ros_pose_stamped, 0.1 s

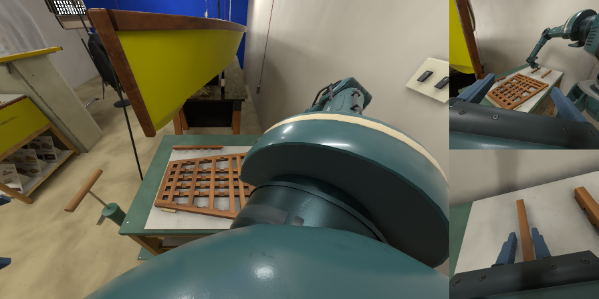R 79 -682 55, -62 -48 -63, -61 79 0, 30. L 446 97 335, -25 -97 -7, -94 26 -21, 110. Base. Head -53 43. Camera 79 -66 612, 44 -58 -69, -80 -60 0
right_pose: {position: {x: 0.0790, y: -0.6823, z: 0.0550}, orientation: {x: 0.292, y: -0.853, z: 0.138, w: 0.409}}
right_gripper: {position: 0.0299}
left_pose: {position: {x: 0.4461, y: 0.0971, z: 0.3353}, orientation: {x: 0.386, y: -0.621, z: 0.473, w: 0.492}}
left_gripper: {position: 0.1100}
base: {forward: 0.0000, left: 0.0000, turn_left: 0.000}
head: {pan: -0.926, tilt: 0.758}

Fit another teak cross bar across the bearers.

right_pose: {position: {x: 0.0792, y: -0.6821, z: 0.0424}, orientation: {x: 0.293, y: -0.853, z: 0.139, w: 0.408}}
left_pose: {position: {x: 0.4459, y: 0.0970, z: 0.3355}, orientation: {x: 0.386, y: -0.621, z: 0.473, w: 0.492}}
